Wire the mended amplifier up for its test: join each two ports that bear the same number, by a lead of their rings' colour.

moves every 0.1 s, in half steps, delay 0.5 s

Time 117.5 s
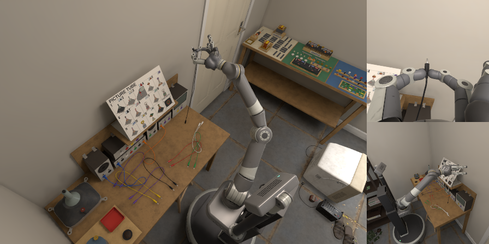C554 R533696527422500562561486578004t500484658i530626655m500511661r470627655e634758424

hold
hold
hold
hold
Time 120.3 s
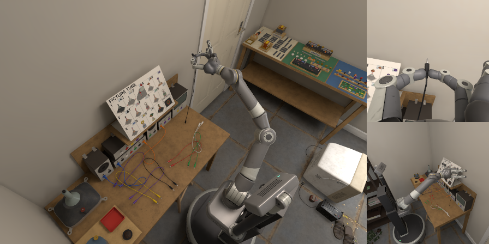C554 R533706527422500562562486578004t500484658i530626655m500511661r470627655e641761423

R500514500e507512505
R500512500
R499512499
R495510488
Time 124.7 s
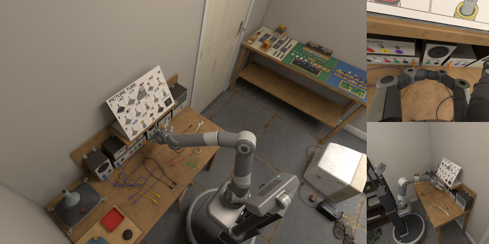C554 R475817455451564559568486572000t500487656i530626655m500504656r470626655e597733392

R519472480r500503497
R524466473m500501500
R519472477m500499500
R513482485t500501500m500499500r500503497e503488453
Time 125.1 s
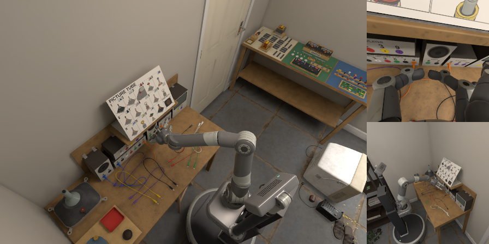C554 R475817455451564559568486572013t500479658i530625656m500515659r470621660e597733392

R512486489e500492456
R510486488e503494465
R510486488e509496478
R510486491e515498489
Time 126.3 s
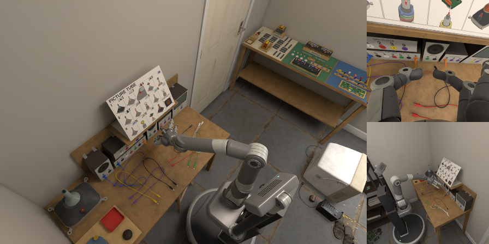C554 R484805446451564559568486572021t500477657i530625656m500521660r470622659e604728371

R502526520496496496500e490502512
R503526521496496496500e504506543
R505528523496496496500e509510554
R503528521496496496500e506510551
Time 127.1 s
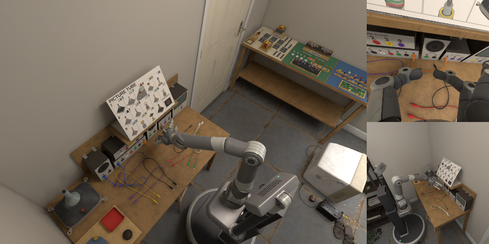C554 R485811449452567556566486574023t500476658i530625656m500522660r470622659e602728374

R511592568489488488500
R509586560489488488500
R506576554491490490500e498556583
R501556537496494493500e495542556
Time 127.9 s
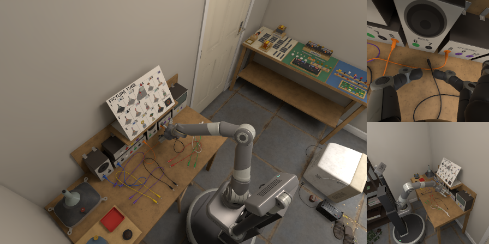C554 R488840470456580541555488583023t500476658i530625656m500522660r470622659e602743411

hold
R500500500
hold
hold
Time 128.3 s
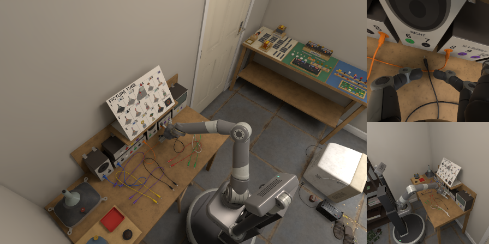C554 R487849476458582538552488585023t500476658i530625656m500522660r470622659e601749420

R497506503
R491514505500502500500
R484530512500506500500
R478542517500508500500
R479550516
R485552511501504501500
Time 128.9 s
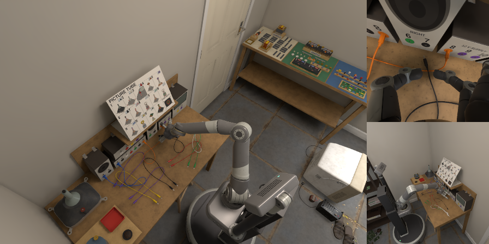C554 R487849476458582538552488585023t500476658i530625656m500522660r470622659e601750420

R493540507e481518515
R496526501
R500514500m500499500
hold
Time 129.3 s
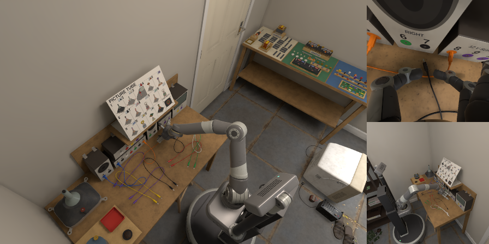C554 R483856479459583539555488583023t500476658i530625656m500522660r470622659e595753422

hold
Rm500499500
Rt500502501m500496500r500502498
Rt500504501m500495500
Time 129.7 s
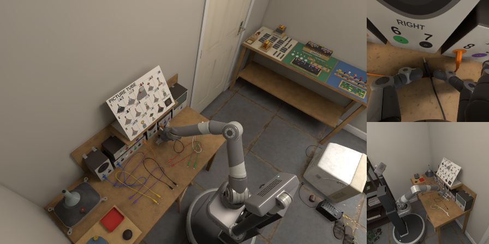C554 R482863480459582540556488582023t500477658i530625656m500523660r470622659e591756426

Rm500495500
Rt500503501m500495500
Rt500503501m500495500
Rm500495500
Rt500503500m500495500
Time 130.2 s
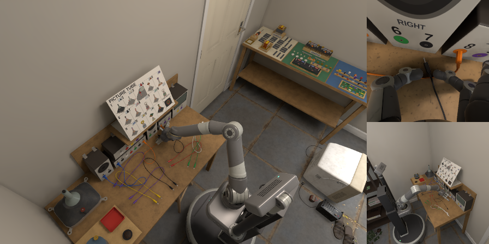C554 R482864480459582540556488582021t500477657i530625656m500522660r470622659e591756426

Rt500504500m500495500
Rm500495500
Rt500502499i500499501m500494497
Rt500511494i500494505m500480487r500500499
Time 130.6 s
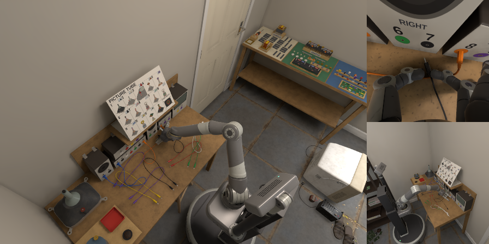C554 R481864479459582540556488582012t500480658i530625656m500516660r470621660e591756426

Rt500519488i500493506m500469476r500497503
Rt500522485i500493506m500465471r500494505
Rt500523484i500492506r500493506
Rt500524484i500492506r500492506
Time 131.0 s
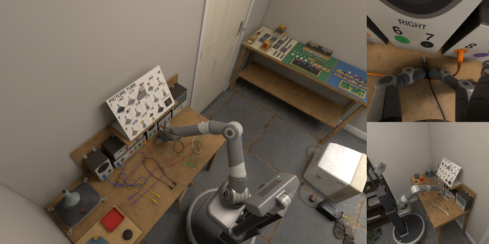C554 R482864479459582540556488582005t500483658i530625656m500512661r470621660e591756426

Ri500492506m500465471r500492506
Ri500492505r500492505
Rt500525483i500507495r500505496
Rt500525482i500517486m500465472r500515486
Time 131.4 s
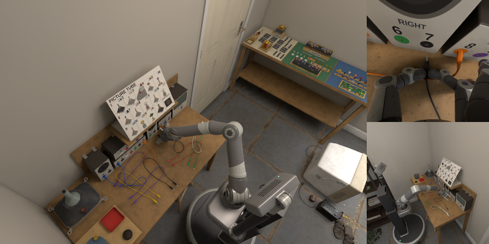C554 R482864480459582540556488582004t500483658i530619662m500510660r470618663e591756426

Rr500517484
Rr500510491
Rr500502498
Ri500501499r500498502
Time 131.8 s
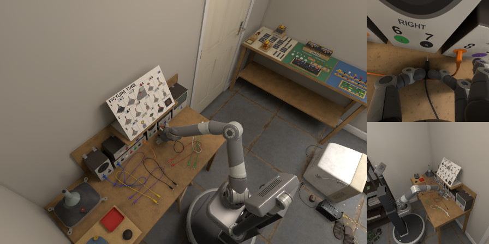C554 R482863480459582541556487582003t500483659i530609669m500510660r470615665e591756425

hold
hold
hold
hold
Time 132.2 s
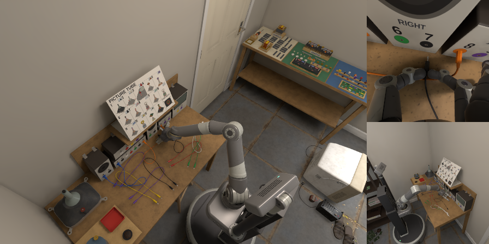C554 R482863480459582540556488582003t500483659i530625656m500510660r470627655e591756425

R500498503
R500484500
R498460489503504497500
R494442473507508493500
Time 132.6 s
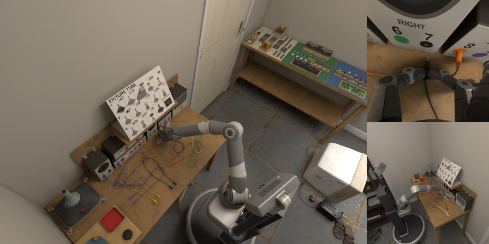C554 R482863480459582540556488582003t500483659i530626655m500510660r470626656e591756426

R482442451513510488500
R470452435518510484500
R459464426521510478500e429480446
R452476427524508476500e418498458
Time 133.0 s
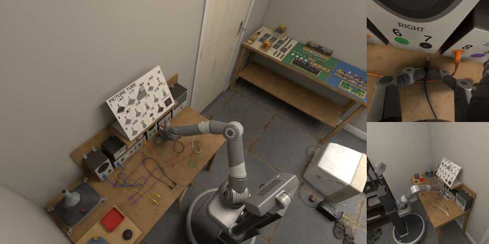C554 R482861480460582540556488582003t500483660i530626655m500509660r470625656e591756425

R446488433525504474500e412514469
R442494434527500473500e405524470
R442504437527498473500e400532465
R440512438527498473500e396540460
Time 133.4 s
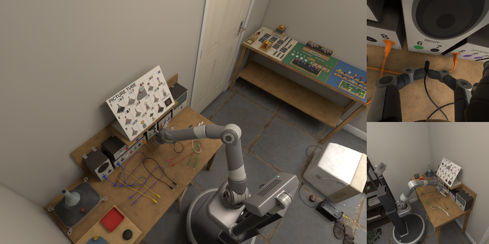C554 R478849468470580551560474576003t500483660i530626655m500509660r470625656e584747413

R444524448525500477500
R451536461522502480500
R465534483516502485500
R480524502
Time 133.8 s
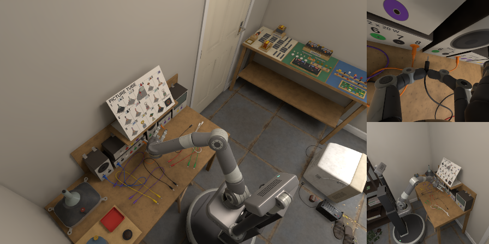C554 R466847454486573567554449567003t500483660i530626655m500509660r470625656e566749405

R495510510504500499500
R498504504
R499500499500500500500
hold
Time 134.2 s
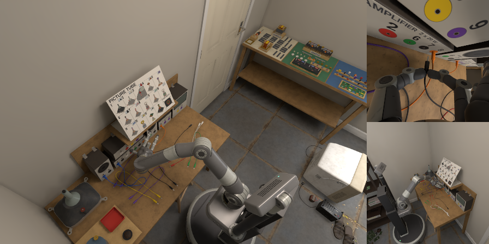C554 R456851445497563577545432557003t500483660i530626655m500509660r470625656e545759397

hold
hold
hold
R498500504497498497500
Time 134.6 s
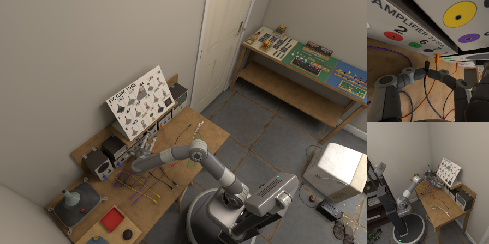C554 R454854445499560580543428554003t500483660i530626655m500509660r470625656e540763395

R494498508496494496500
R494498511496492496500
R494498508496494496500
R493498507
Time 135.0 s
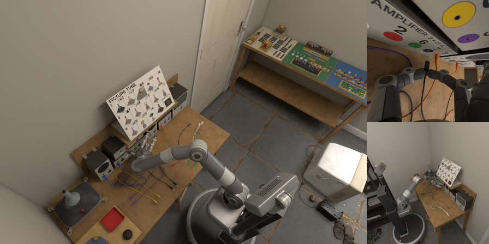C554 R454854445499560580543428554003t500483660i530626655m500509660r470625656e540763395

R491500508497498500500
R493500507
R495500507500500500500
hold
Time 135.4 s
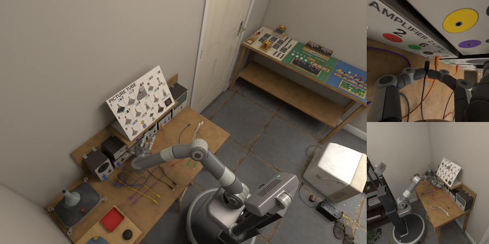C554 R453854447498562578538428558003t500483660i530626655m500509660r470625656e540763396

hold
hold
R495500507
R491500511
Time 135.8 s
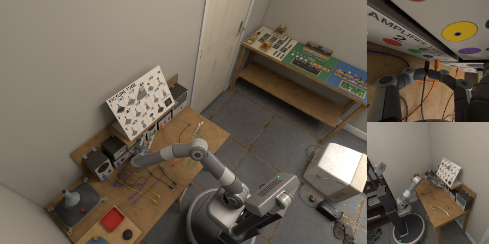C554 R451854448497563577537429560003t500483660i530626655m500509660r470625656e540764397

R491500514
R492500512
R494500511
Rr500499501
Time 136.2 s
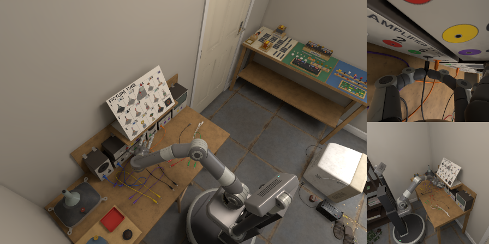C554 R451854448498563578537429559003t500483660i530626655m500509660r470625656e540764397

Ri500498502
Ri500495505
Ri500493507
R494500511i500493507
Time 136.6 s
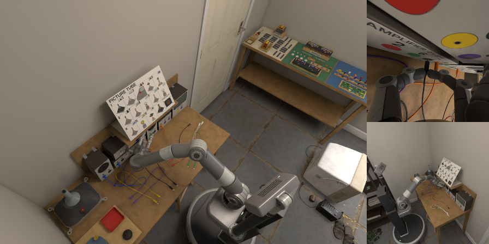C554 R450854449498563577537429559003t500482660i530626655m500509660r470625656e539765397

R492500512i500495505
hold
hold
hold
R491502514
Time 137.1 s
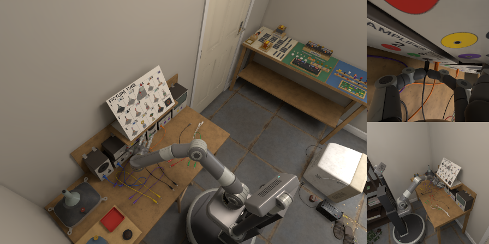C554 R450854449498563578538429559003t500482660i530625657m500509660r470624657e539765397

R489504515
hold
R488504514i500506494
Ri500507493
Ri500507493
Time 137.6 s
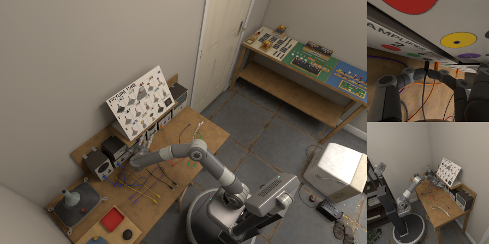C554 R450854449498563578538429559003t500482660i530623659m500509660r470624657e539765397

hold
Ri500505495
hold
R491500514
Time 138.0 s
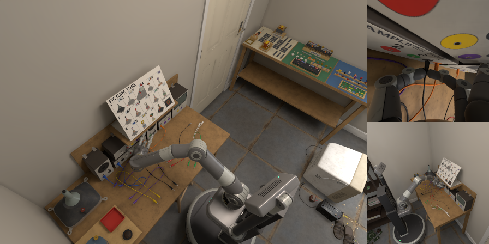C554 R449854449497562578539429558003t500483660i530624658m500509660r470624657e538766397

hold
R491500514
R489500515
hold
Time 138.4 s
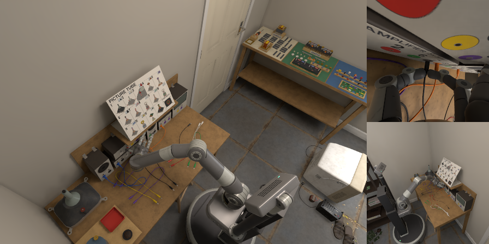C554 R449854450497563578539429559003t500483660i530628653m500509660r470624657e539766397

Ri500495505
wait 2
R494500511t500514492i500499501m500480488
R494500508t500501500i500501499m500499500
R497502506t500498500m500501500
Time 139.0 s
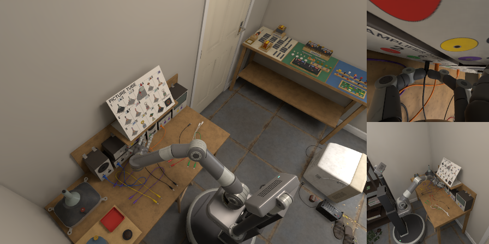C554 R449854450497563578539429559003t500482660i530629652m500509660r470624657e538766397

R499502501t500497500m500503500
R502496496t500495500m500504500
R503490486t500493499i500498502m500509500
R507482469i500497503m500511500
R512476454t500497499i500495505
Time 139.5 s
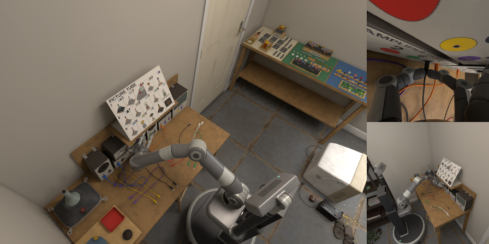C554 R449854450497563578539429558003t500482660i530629652m500509660r470624657e538766397

R515472448t500500499i500497503e512478484
R515474454
R511482468i500499501
R507488478
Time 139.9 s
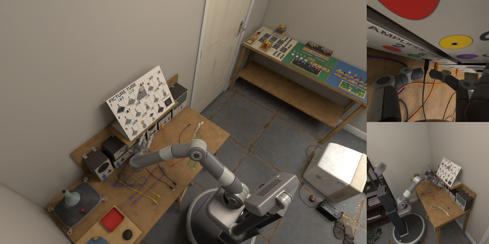C554 R449853448497563578538429559015t500477659i530629653m500515660r470624657e539765397

R503494489
hold
hold
hold
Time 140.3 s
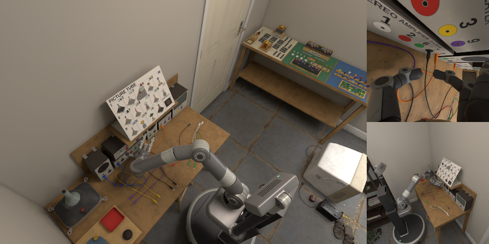C554 R452847437497563578537429559023t500476658i530626656m500522660r470624657e542760393

R511490498499504501500
R524482500497510503500
R547480519494522508500
R570488547489534515500
R583492567488542519500
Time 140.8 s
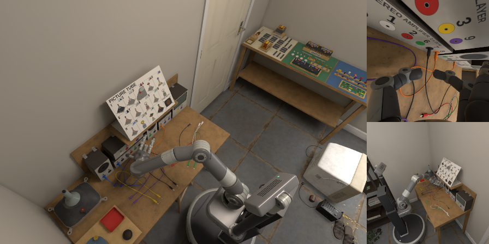C554 R453846435498563578537428559023t500476658i530625657m500522660r470624657e543758391

R587496575492546521500e547484536
R586500576493546522500e546488539
R586500579493546522500e547488533
R589502579496546522500e545490529
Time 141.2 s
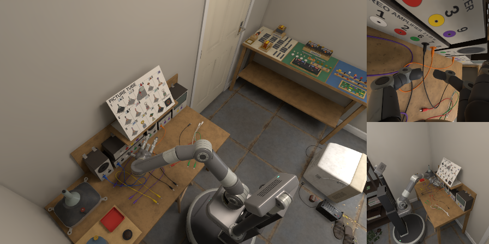C554 R459843436502565576545431557023t500476658i530625657m500522660r470624657e546755392

R587504577501546521500e543492526
R586502576503548521500e540494526
R586500576505548523500
R587502577506548521500
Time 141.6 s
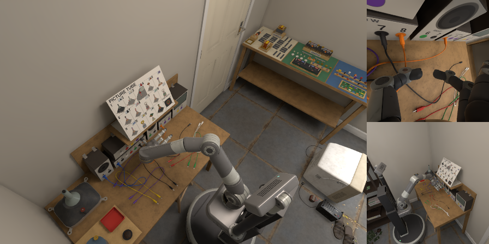C554 R478843452515571568572445542023t500476658i530625657m500522660r470624657e557751399

R587504577510548520500
R584506577512548519500e529506525
R583506576513548518500e527510529
R579512571514544515500
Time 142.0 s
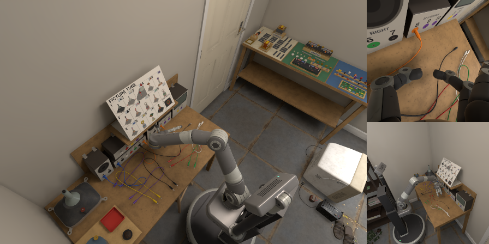C554 R497843469525576560591460513023t500476658i530625657m500522660r470624657e566749405

R571516563512538513500
R549518545510524507500
R529520528504512502500
R508512512
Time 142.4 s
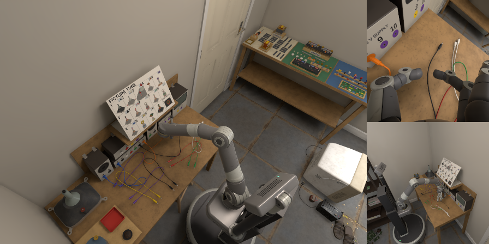C554 R516844487534577554594476475023t500476658i530625657m500522660r470624657e574749410

R503502503
hold
hold
hold
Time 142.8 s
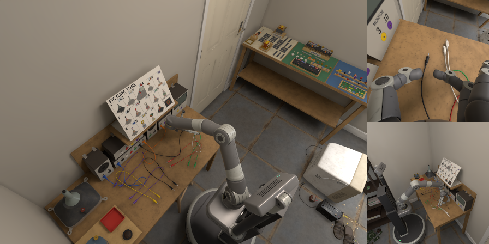C554 R531847499541576550585488449023t500476658i530625657m500522660r470624657e577752416

R501506501e489498491
R504510507e473494479
R509518513500502500500e456496470
R515524519501504501500e452502471
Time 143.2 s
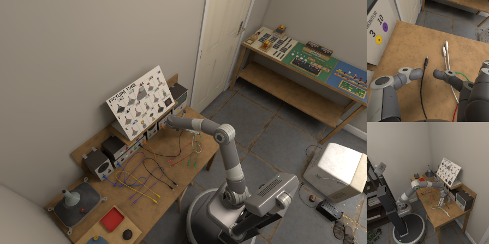C554 R533849502542576550584488447023t500476658i530625657m500522660r470624657e577753417

R519534523e451510480
R520540525500502500500e452516487
R515544519500502500500e451520488
R507540510e452520487
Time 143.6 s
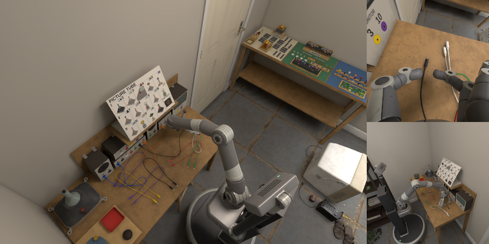C554 R533851503542576550584488447023t500476658i530625657m500522660r470624657e574752415

R504528504e465514489
R501516501e479508492
R500508500e490504495
R501508499
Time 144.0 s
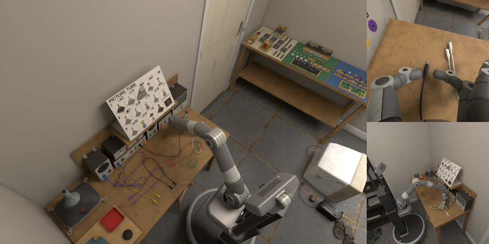C554 R538859508543576549582488445023t500476658i530625657m500522660r470624657e563754410

R501508499r500499500
hold
Rt500502501m500496500
Rt500504501m500495500
